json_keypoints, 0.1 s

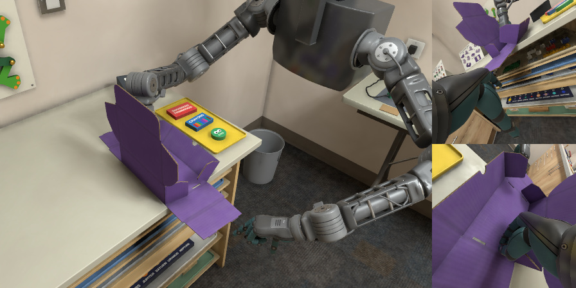R 639 -152 836, 19 -31 -93, 14 95 -29, 0, tips 16 39 122, 20 52 121, 4 52 121, -13 56 122. L 561 267 761, 16 -26 -95, -53 79 -31, 71, tips 15 13 123, 15 -104 124, 6 -43 74, -10 -40 66. Base. Camera 1106 613 1577, -57 -55 -61, -73 67 8
{"right": {"points": [616.9, -114.1, 947.2, 638.0, -161.3, 838.4, 640.9, -142.3, 832.6], "thumb": [16.4, 39.3, 121.9], "index": [19.7, 51.7, 121.2], "middle": [4.0, 51.5, 121.2], "ring": [-12.6, 55.5, 121.7]}, "left": {"points": [541.3, 297.6, 875.7, 536.7, 302.6, 747.6, 585.2, 230.6, 775.4], "thumb": [14.7, 12.6, 122.8], "index": [14.9, -104.0, 124.2], "middle": [6.5, -43.1, 73.8], "ring": [-10.0, -40.1, 66.2]}, "base": [0.0, 0.0, 0.000]}

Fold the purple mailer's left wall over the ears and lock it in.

{"right": {"points": [615.6, -113.6, 934.4, 635.9, -160.9, 825.5, 638.8, -141.9, 819.7], "thumb": [19.4, 66.6, 108.2], "index": [19.8, 43.1, 117.7], "middle": [4.0, 51.6, 120.8]}, "left": {"points": [540.0, 274.1, 884.8, 536.3, 277.5, 756.5, 584.6, 205.9, 785.6], "thumb": [14.8, 12.7, 123.1], "index": [14.9, -105.8, 124.0], "middle": [6.4, -43.3, 73.3]}}
